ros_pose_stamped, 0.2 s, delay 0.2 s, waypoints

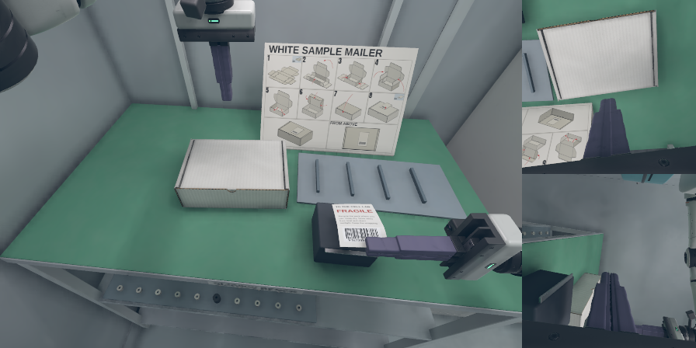R 316 -182 1011, 10 98 -14, 1 14 99, 0. L 625 74 1108, 11 0 -99, 2 100 0, 0. Base. Head 0 48. Camera 148 0 1372, 67 0 -74, 0 -100 0
right_pose: {position: {x: 0.3158, y: -0.1821, z: 1.0112}, orientation: {x: 0.038, y: 0.755, z: 0.654, w: 0.033}}
right_gripper: {position: 0.0002}
left_pose: {position: {x: 0.6249, y: 0.0741, z: 1.1076}, orientation: {x: 0.010, y: 0.998, z: -0.002, w: 0.054}}
left_gripper: {position: 0.0000}
base: {forward: 0.0000, left: 0.0000, turn_left: 0.000}
head: {pan: -0.001, tilt: 0.837}

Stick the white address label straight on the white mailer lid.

right_pose: {position: {x: 0.4184, y: -0.0811, z: 1.0118}, orientation: {x: 0.038, y: 0.756, z: 0.653, w: 0.033}}
right_gripper: {position: 0.0003}
left_pose: {position: {x: 0.6252, y: 0.0741, z: 1.1073}, orientation: {x: 0.010, y: 0.998, z: -0.002, w: 0.054}}
base: {forward: 0.0000, left: -0.0001, turn_left: 0.000}
head: {pan: -0.003, tilt: 0.831}
